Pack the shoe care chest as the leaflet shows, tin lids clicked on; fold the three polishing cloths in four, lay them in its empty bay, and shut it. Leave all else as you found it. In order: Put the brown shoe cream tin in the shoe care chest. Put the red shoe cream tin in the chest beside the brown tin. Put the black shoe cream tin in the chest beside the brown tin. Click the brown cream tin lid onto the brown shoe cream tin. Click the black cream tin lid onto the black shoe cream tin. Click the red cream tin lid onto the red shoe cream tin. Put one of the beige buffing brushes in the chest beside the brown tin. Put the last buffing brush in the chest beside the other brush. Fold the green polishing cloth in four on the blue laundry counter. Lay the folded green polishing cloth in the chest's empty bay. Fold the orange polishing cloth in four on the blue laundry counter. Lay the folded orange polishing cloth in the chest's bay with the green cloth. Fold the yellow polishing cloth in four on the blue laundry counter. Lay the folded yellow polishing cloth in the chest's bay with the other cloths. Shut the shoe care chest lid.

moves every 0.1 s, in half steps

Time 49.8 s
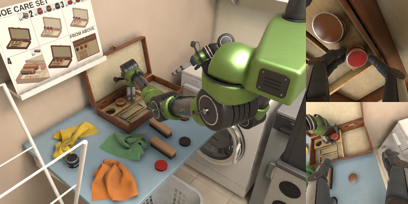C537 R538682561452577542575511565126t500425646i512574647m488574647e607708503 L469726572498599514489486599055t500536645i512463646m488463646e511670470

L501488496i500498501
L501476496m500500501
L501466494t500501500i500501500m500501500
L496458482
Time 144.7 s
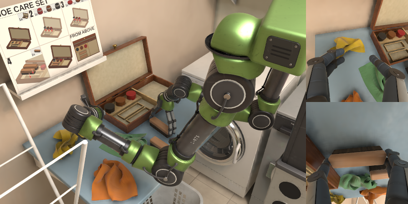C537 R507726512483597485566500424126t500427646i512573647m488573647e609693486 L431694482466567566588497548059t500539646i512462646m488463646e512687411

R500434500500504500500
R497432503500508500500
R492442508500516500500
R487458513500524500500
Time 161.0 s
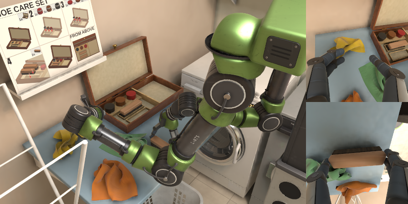C537 R510725478484597484572500430126t500426646i512572647m488571647e614694483 L431694482466567566588497548059t500539646i512462646m488463646e512687411

R499442506500506502500
R497444513500512500500
R493454522500522500500
R487468532500530500500
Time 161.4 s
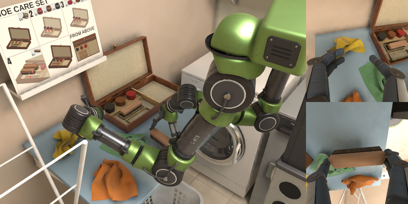C537 R509717481483597485566500425126t500426646i512572647m488571647e611693483 L431694482466567566588497548059t500539646i512462646m488463646e512687411

R483480539500536500500
R482490543500540500500
R482492545500542500500
R482494545502544500500
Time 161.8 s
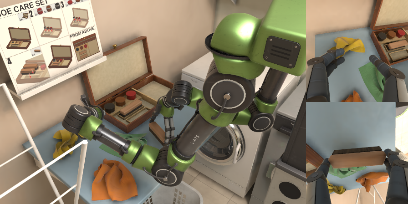C537 R505715488480597489547500412126t500426646i512572647m488571647e605693483 L431694482466567566588497548059t500539646i512462646m488463646e512687411

R482494545502544500500
R481494548502546500500
R480494546500544500500
R480494546500544500500
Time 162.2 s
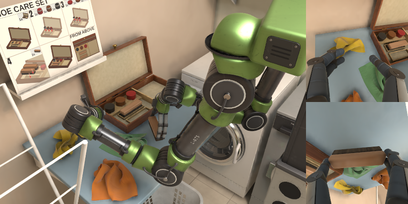C537 R502714495478597494525500403126t500426646i512572647m488571647e599692483 L431694482466567566588497548059t500539646i512462646m488463646e512687411

R480494546500544502500
R479494550502544500500
R478494553500544500500
R474494555500544500500
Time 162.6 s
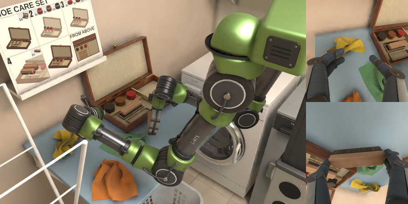C537 R497714504478597501497500400126t500426646i512572647m488571647e591690484 L431694482466567566588497548059t500539646i512462646m488463646e512687411

R473496560500544500500
R471498560500544500500
R470498563502544500500
R468500565502544500500
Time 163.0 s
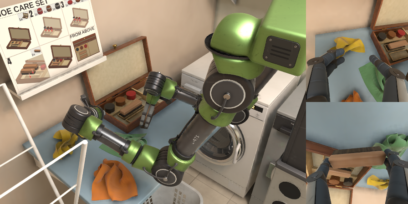C537 R492714515479598506472500404126t500426646i512572647m488571647e582686486 L431694482466567566588497548059t500539646i512462646m488463646e512687411

R468498565502544501500
R468498565500542502500
R468498565500542502500
R468500565500542500500
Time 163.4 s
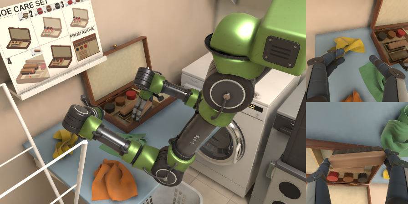C537 R486714526481597512449500414126t500426646i512572647m488571647e572681490 L431694482466567566588497548059t500539646i512462646m488463646e512687411

R473504558500540500500
R477506549500532500500
R486514534500524500500
R493518522500514500500
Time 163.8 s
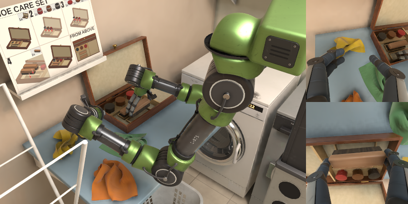C537 R482715533483597515435500424126t500426646i512572647m488571647e564675494 L431694482466567566588497548059t500539646i512462646m488463646e512687411

R498522511
R501522504
R502518501500502502500
R502512500
